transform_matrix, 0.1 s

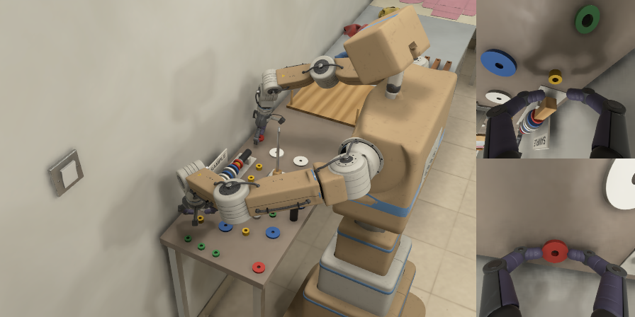R 558 -236 -2, 14 3 -99, -19 98 0, 35, tips 0 -27 129, 0 25 129. L 518 258 36, 21 -36 -91, 86 51 0, 31, tips 0 24 130, 0 -23 130. Base. Camera -219 1226 1275, 40 -66 -64, -87 -50 -2
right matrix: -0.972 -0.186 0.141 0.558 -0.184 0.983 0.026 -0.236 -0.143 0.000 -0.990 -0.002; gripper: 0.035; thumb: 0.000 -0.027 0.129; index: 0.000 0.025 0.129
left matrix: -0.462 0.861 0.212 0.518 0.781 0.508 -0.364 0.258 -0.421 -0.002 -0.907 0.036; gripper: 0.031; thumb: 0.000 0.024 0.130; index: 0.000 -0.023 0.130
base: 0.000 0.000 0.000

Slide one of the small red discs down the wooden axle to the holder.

right matrix: -0.972 -0.186 0.140 0.557 -0.184 0.983 0.026 -0.237 -0.143 0.000 -0.990 -0.004; gripper: 0.019; thumb: 0.000 -0.024 0.129; index: 0.000 0.021 0.129
left matrix: -0.461 0.861 0.213 0.518 0.781 0.508 -0.363 0.257 -0.421 -0.002 -0.907 0.036; index: 0.000 -0.024 0.130
